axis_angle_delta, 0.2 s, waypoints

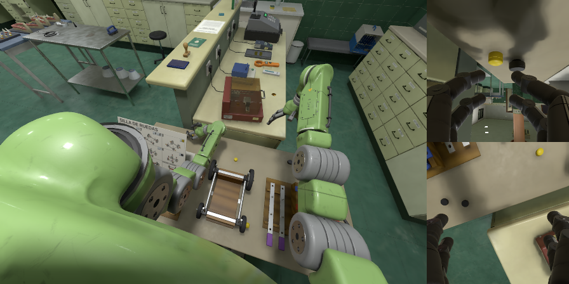R 656 -35 270, 0 0 -100, 8 100 0, 126, tips 18 -74 147, 18 74 147, -18 74 147, -18 -74 147. L 539 463 49, 1 81 -59, -100 1 0, 33, tips 18 25 146, 18 -24 147, -18 -25 147, -18 25 147. Base. Head 30 55. Camera 97 37 795, 49 29 -83, 50 -86 0

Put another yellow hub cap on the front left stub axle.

right position: 0.0 0.0 0.0; ring: 0.0 0.0 0.0
left position: 0.2 0.5 -0.9; gripper: 3.3; thumb: 0.0 0.0 0.0; index: 0.0 0.0 0.0; middle: 0.0 0.0 0.0; ring: 0.0 0.0 0.0
base: 0.0 0.0 0.0
